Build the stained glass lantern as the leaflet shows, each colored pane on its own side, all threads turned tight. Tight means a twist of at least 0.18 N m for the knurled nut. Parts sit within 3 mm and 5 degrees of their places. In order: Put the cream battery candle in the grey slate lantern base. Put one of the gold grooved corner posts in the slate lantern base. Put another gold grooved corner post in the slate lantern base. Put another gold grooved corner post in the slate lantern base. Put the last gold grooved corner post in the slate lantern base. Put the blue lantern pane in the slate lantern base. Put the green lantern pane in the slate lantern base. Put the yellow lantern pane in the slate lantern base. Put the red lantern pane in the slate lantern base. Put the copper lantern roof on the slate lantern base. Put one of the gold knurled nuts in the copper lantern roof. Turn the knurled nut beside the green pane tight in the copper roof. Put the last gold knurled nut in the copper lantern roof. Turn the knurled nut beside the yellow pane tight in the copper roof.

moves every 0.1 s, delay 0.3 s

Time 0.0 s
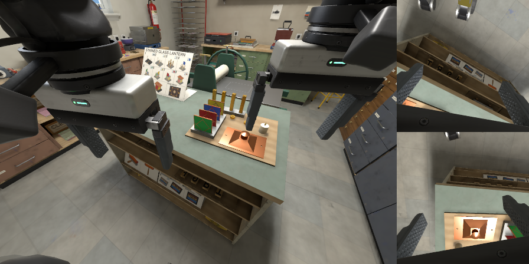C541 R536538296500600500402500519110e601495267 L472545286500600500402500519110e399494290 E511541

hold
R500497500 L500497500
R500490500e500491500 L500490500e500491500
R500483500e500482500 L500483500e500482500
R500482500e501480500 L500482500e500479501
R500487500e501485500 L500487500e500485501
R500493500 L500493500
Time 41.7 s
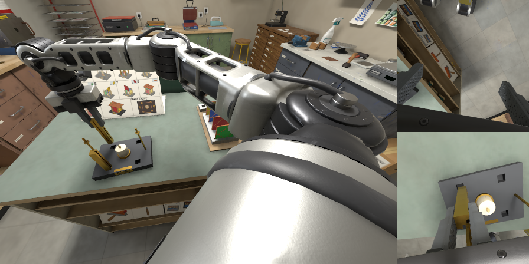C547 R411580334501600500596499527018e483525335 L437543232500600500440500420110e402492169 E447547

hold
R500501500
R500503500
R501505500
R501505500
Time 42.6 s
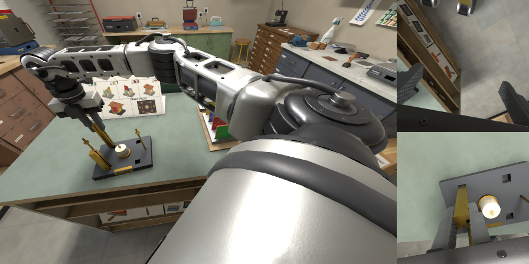C547 R410584334500600500596500527018e482527335 L437543232500600500440500420110e402492169 E447547

R500505501
R500505500
R500505499
R500505499
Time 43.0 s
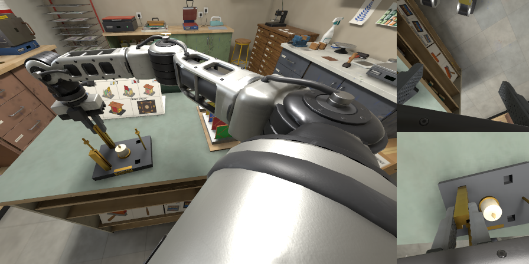C547 R410586334500600500596500527018e482529335 L437543232500600500440500420110e402492169 E447547

R500505500
R500505500
R500505500
R500505500
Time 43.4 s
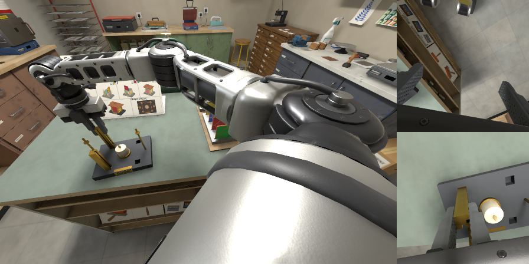C547 R410589334500600501596500527018e482530335 L437543232500600500440500420110e402492169 E447547

R500504500500500500512
hold
hold
hold
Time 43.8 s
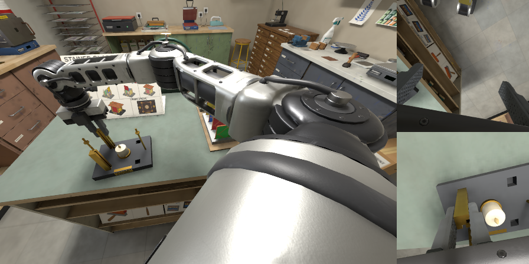C547 R410591334500600500596500527018e482531334 L437543232500600500440500420110e402492169 E447547

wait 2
R500489500
R501479501
R508474505
R519476511500500500503
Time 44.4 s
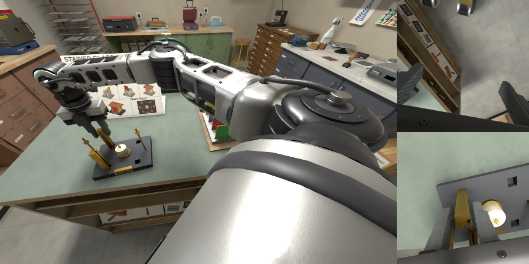C547 R410591334500600500596500527030e482531334 L437543232500600500440500420110e402492169 E447547

R531482519
R540490525
R545495527499501500500
R546497528
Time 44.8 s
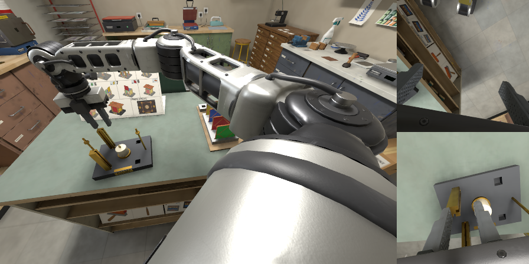C547 R415580337500600501596500527033e486526338 L437543232500600500440500420110e402492169 E447547

R546498528
R546498528500501499500
R546499528
R546499528500501500500
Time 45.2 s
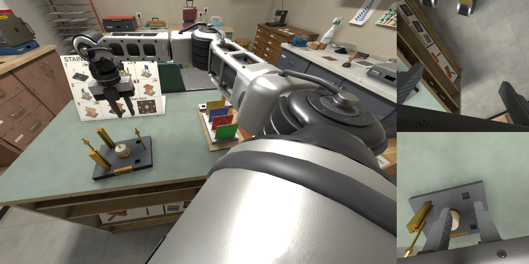C547 R434578349499600500596501527033e505525347 L437543232500600500440500420110e402493169 E447547

R547499528500501500500e544497503
R547499528
R546499528500501499500
R546500528500502499500
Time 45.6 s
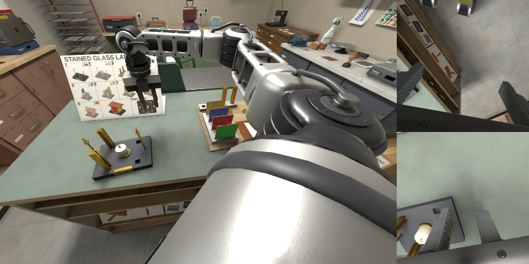C547 R457577362499600500597501525033e529525352 L437543232500600500440500420110e402493169 E447547

R546500528
R546500528500501500500
R546499528500503500500
R546499529500504500500
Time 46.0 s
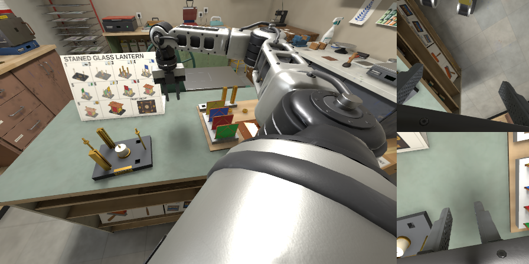C547 R474577373500600500597500523033e541525351 L437543232500600500440500420110e402492169 E447547

R546499528
R547499528
R547499528
R546500528
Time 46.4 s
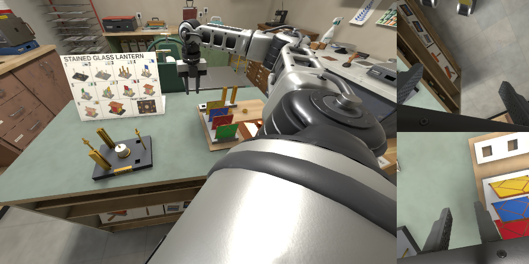C547 R494577385499600500598501520033e554527348 L437543232500600500440500420110e402492169 E447547

R544501527
R542502526
R537503523
R531504519
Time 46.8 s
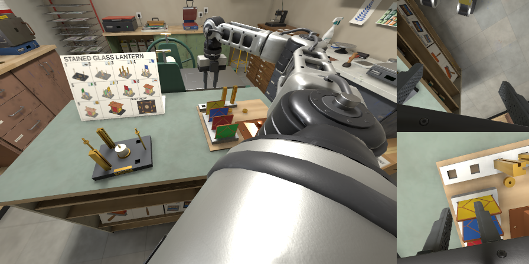C547 R514576397499600500598501520033e563528345 L437543232500600500440500420110e402492169 E447547

R523506515
R517507510
R509505505
R503502502
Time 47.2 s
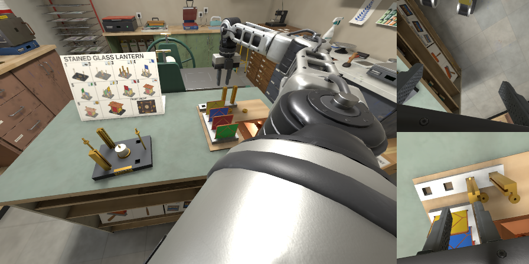C547 R529578406499600500598500520033e565529344 L437543232500600500440500420110e402492169 E447547

hold
hold
hold
hold
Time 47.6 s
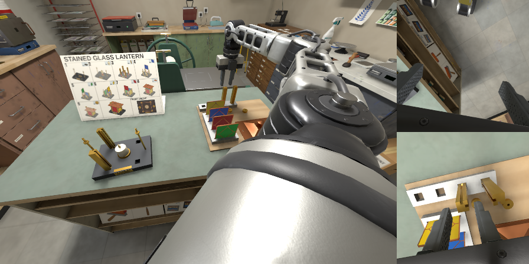C547 R532580409500600500598500520033e564529344 L437543232500600500440500420110e402492169 E447547

R499507500
R499514500
R500518500
R500517500
R500514500
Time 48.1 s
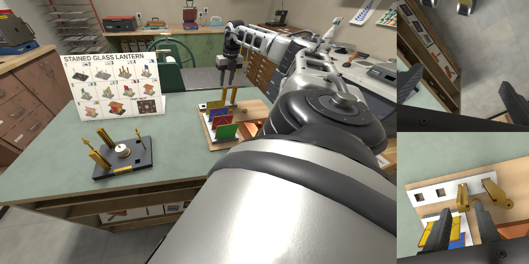C547 R532581409500600500598500520033e564529344 L437543232500600500440500420110e402492169 E447547

R500511500
R500506500
R500502500
hold
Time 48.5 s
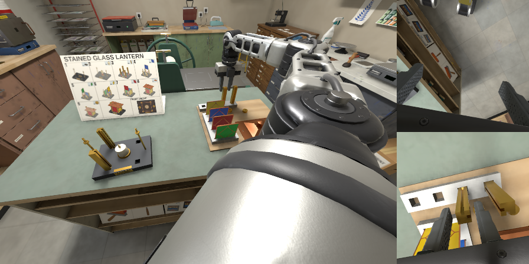C547 R532588409500600500598500520033e564530344 L437543232500600500440500420110e402492169 E447547

R500500500500500500467
hold
hold
hold
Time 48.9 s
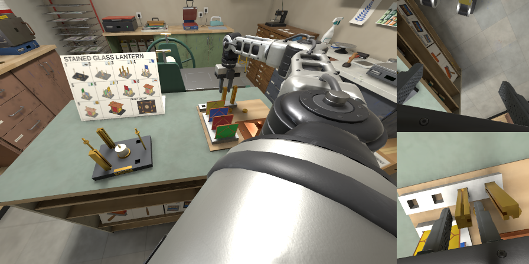C547 R532589409500600500598500520032e564530344 L437543232500600500440500420110e402492169 E447547

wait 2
R500489500
R500477500
R500467499
R499461496
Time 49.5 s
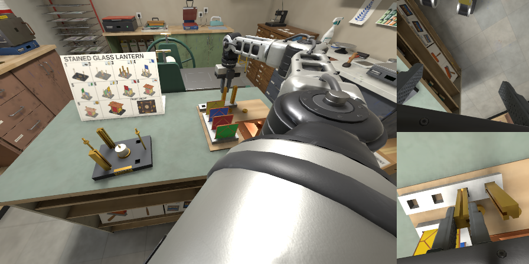C547 R532589409500600500598500520017e564530344 L437543232500600500440500420110e402492169 E447547

R497454490499499500500
R495452483499497500500
R492456472500492500500
R489463463500488500500
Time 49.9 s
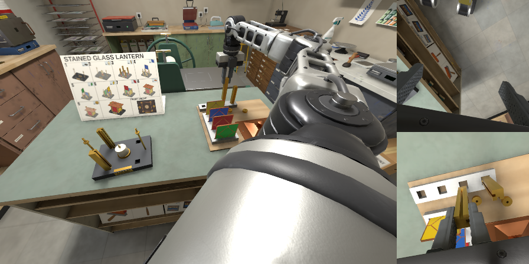C547 R532574407500600500598500520017e565529343 L437543232500600500440500420110e402492169 E447547

R486473455499485500500
R482483451499484500500
R479494449499483500500
R476501449499481500500
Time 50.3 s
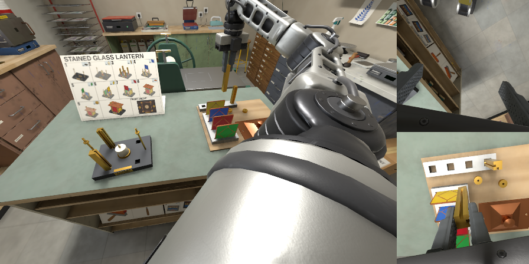C547 R528556394500600501595500533017e569527341 L437543232500600500440500420110e402492169 E447547

R473505450499480500500
R470507452499480500500
R468508453499479500500
R465508454499478500500
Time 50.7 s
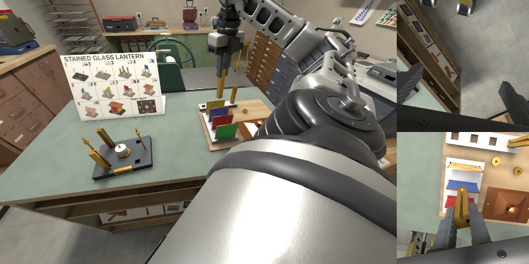C547 R519554373500600501583499556017e574528337 L437543232500600500440500420110e402492169 E447547

R463508457499478500500
R460508459498478500500e475492515 Le500500499
R458508461498477501500
R456506463499477501500
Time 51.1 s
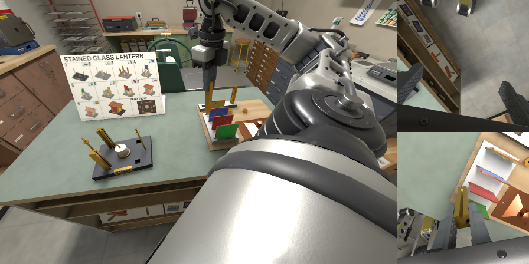C547 R503557352501600501559498581017e570527341 L437543232500600500440500420110e402492169 E447547

R454508465499478500500
R453508468499479500500
R452508471500479501500
R450508473500480501500e444489507
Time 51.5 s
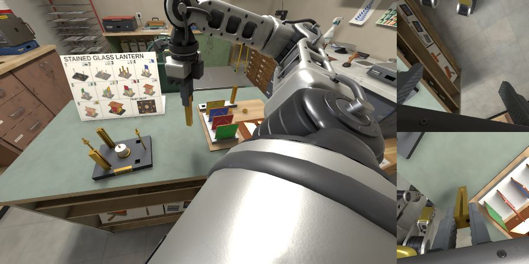C547 R485560336500600500529499596017e554523348 L437543232500600500440500420110e402492169 E447547

R449510476499481500500
R449513479499482500500
R451518482500484501500
R454521485500485501500
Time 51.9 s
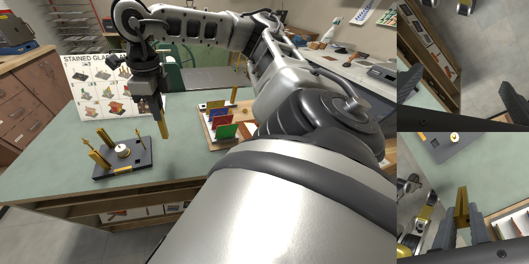C547 R464564324501600500500500600017e530518351 L437543232500600500440500420110e402492169 E447547

R463524489500487501500
R473527493500490501500
R484526497500494501500
R492522499
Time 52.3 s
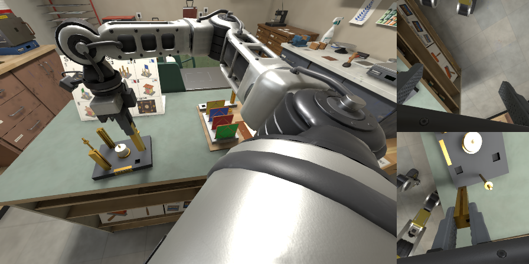C547 R447571318501600500480500598017e514520350 L437543232500600500440500420110e402492169 E447547

R497512500
R499504499
hold
hold
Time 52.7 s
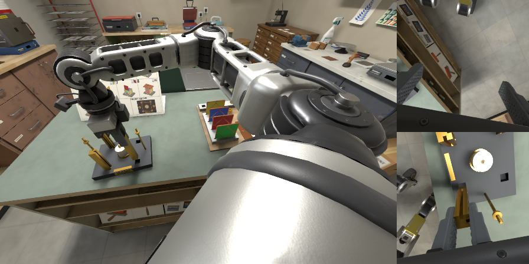C547 R441581317500600500472500596017e506525348 L437543232500600500440500420110e402492169 E447547

hold
R500502500
R500504500
R500505500
R500505500
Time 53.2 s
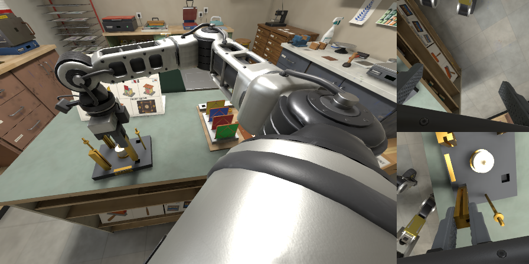C547 R441581316500600500473500596017e506525348 L437543232500600500440500420110e402492169 E447547

R500505500
R500505500
R500505500
R501505500
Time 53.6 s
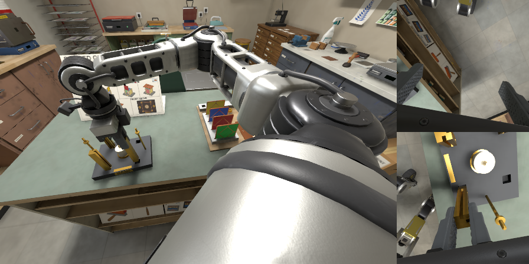C547 R441583316500600500473500596017e506526348 L437543232500600500440500420110e402492169 E447547

R501505500
R500505500
R500505500
R500506500
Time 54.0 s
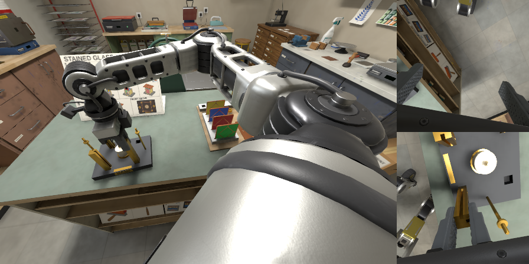C547 R441586316500600500473500596017e506527348 L437543232500600500440500420110e402492169 E447547

R500505500
R500505500
R500505500
R500505500500500500512
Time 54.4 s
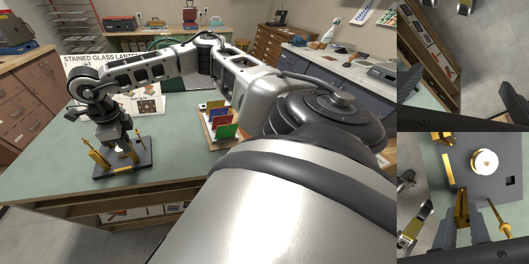C547 R441588317500600500473500596017e506528348 L437543232500600500440500420110e402492169 E447547

hold
hold
hold
hold
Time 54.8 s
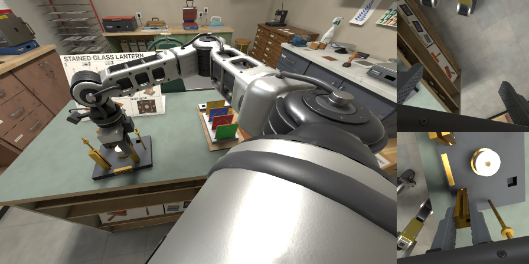C547 R441590317500600500473500596030e506529348 L437543232500600500440500420110e402492169 E447547

hold
R500490500
R500478500e501487500
R503468502e505482501
R508464507500500499503
R519467517
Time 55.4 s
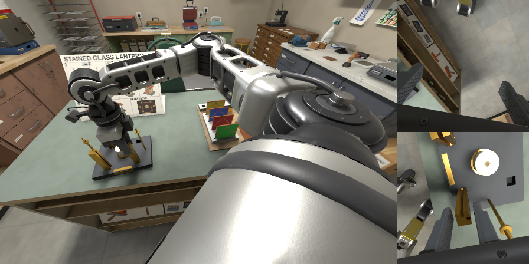C547 R441587316500600500473500596029e506529348 L437543232500600500440500420110e402492169 E447547

R529473526
R537483533500501500500
R540490536
R541497537
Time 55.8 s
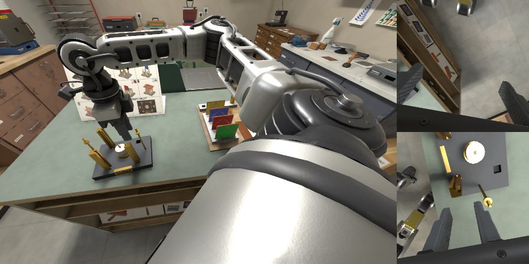C547 R447573322500600500473500596032e511522349 L437543232500600500440500420110e402492169 E447547

R541501537500501500500
R541503537
R541503536500501499500
R541503537500501499500
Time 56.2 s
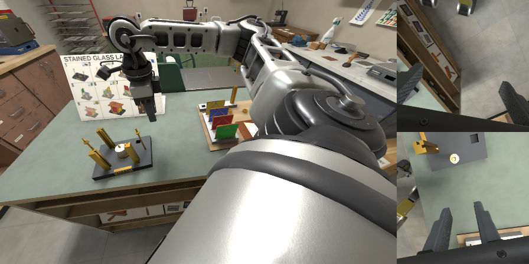C547 R463570337500600500474500596032e531522352 L437543232500600500440500420110e402492169 E447547

R541503537
R541503537500501500500
R541504537500502500500
R541504537
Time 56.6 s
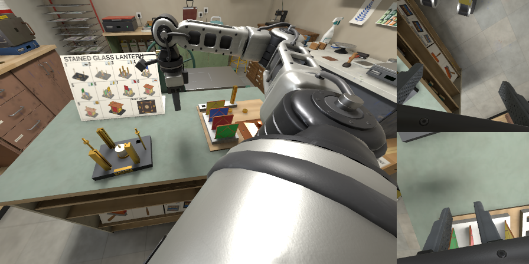C547 R481571353500600500475500597032e551526349 L437543232500600500440500420110e402492169 E447547

R541503536500501499500
R541503536500502499500
R541503537501504500500
R541503537
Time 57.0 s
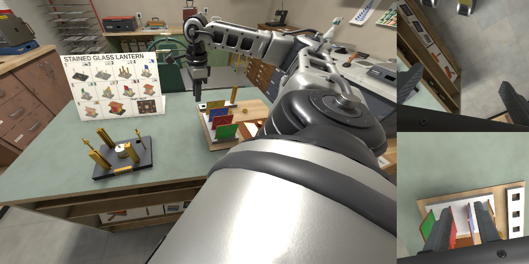C547 R499573369500600500477500597032e564528344 L437543232500600500440500420110e402492169 E447547

R541503537
R541504537
R540504537
R539504536
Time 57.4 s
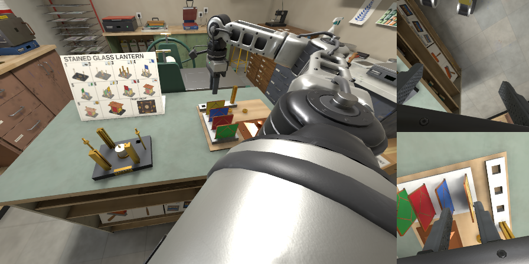C547 R516574385499600500480500598032e572529339 L437543232500600500440500420110e402492169 E447547

R537505534
R533506530
R527507525
R520508519
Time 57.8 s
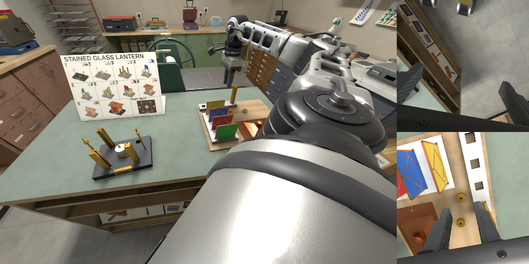C547 R534576400499600500480500598032e572529339 L437543232500600500440500420110e402492169 E447547

R514509514
R507506507
hold
R500500500
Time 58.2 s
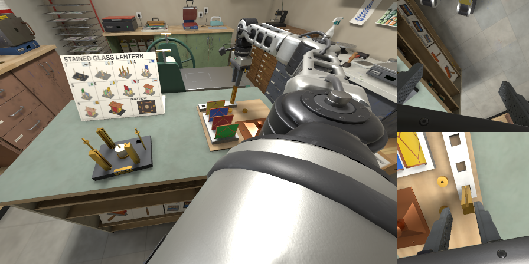C547 R545579410500600500480500598032e568529342 L437543232500600500440500420110e402492169 E447547

hold
R500501501
R499507501
R499514501
R499517500
